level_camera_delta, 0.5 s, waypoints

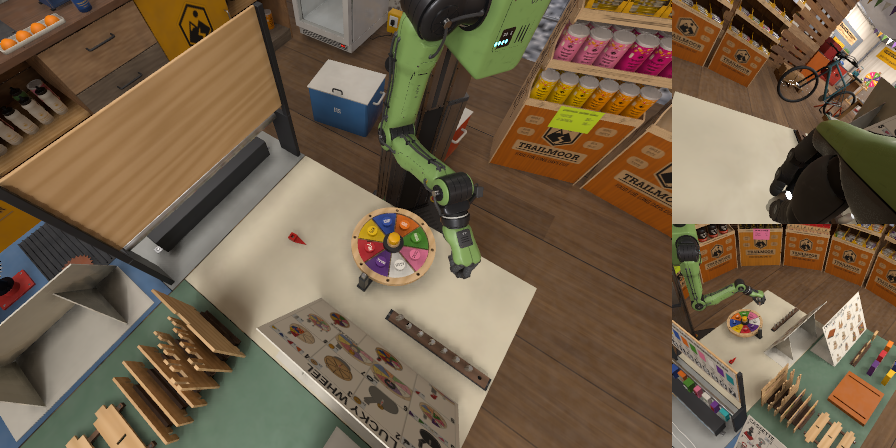R 267 765 264, -4 99 -14, 32 -12 -94, 4, tips 15 37 124, 23 54 125, 6 57 125, -10 43 56. Base. Camera 849, -6 89 46, 100 6 0

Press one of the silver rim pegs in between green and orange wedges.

R457496612502499501496t500508498i499496499m500496498r500499500 B500500500
